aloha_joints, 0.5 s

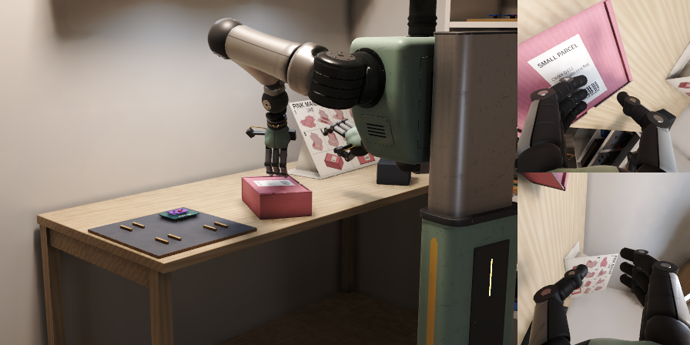R joints 10 42 -52 128 53 -38 -3, 589 -195 190, 99 2 -11, 10 28 95, 48, tips 0 -34 145, 23 33 146, 0 32 146, -23 33 147. L joints 107 16 -120 91 -43 3 -62, 631 -16 125, 30 -30 -91, 57 -70 42, 44, tips 0 29 145, 23 -33 147, 0 -33 148, -23 -34 148. Torso joints 698. Base. Camera -1131 1235 563, 81 -54 -21, -55 -83 -1
[1.865, 0.275, -2.096, 1.587, -0.747, 0.044, -1.089, 0.35, 0.000, 0.029, 0.145, 0.023, -0.033, 0.147, 0.000, -0.033, 0.148, -0.023, -0.034, 0.148, 0.176, 0.737, -0.900, 2.233, 0.916, -0.660, -0.050, 0.38, 0.000, -0.034, 0.145, 0.023, 0.033, 0.146, 0.000, 0.032, 0.146, -0.023, 0.033, 0.147, 0.698, 0.000, 0.000, 0.000]

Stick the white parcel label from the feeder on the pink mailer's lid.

[2.080, 0.516, -2.060, 1.954, -0.847, 0.059, -0.992, 0.48, 0.000, 0.040, 0.145, 0.023, -0.038, 0.147, 0.000, -0.038, 0.146, -0.023, -0.039, 0.146, 0.179, 0.758, -0.883, 2.254, 0.908, -0.685, -0.038, 0.47, 0.000, -0.039, 0.145, 0.023, 0.037, 0.146, 0.000, 0.038, 0.146, -0.023, 0.037, 0.147, 0.697, 0.000, 0.000, 0.000]
